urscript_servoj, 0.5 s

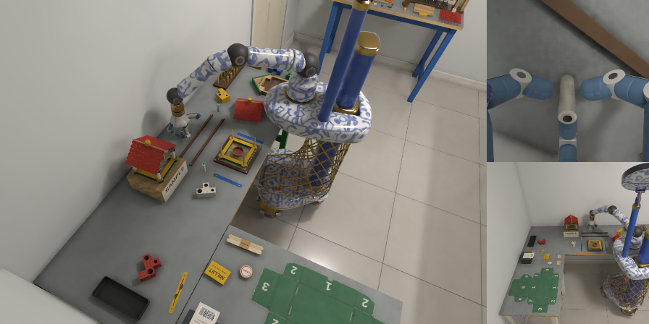R joints -23 69 6 57 -6 55 -52, 610 267 25, 0 1 -100, 16 99 1, 28, tips 0 -22 133, 18 11 132, -19 11 132. Torso joints 584. Base. Camera 141 1228 1183, 9 -59 -80, -98 -19 3
servoj([-0.4003, 1.1975, 0.1017, 0.9937, -0.1067, 0.9536, -0.9135])
rq_move(205)
set_thumb([0.000, -0.022, 0.133])
set_index([0.018, 0.011, 0.132])
set_middle([-0.019, 0.011, 0.132])
set_torso([0.584])
set_base([0.000, 0.000, 0.0000])

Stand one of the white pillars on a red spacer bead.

servoj([-0.4003, 1.1965, 0.1018, 0.9945, -0.1067, 0.9527, -0.9134])
rq_move(229)
set_thumb([0.000, -0.014, 0.133])
set_index([0.012, 0.007, 0.132])
set_middle([-0.013, 0.008, 0.132])
set_base([0.000, 0.000, 0.0001])
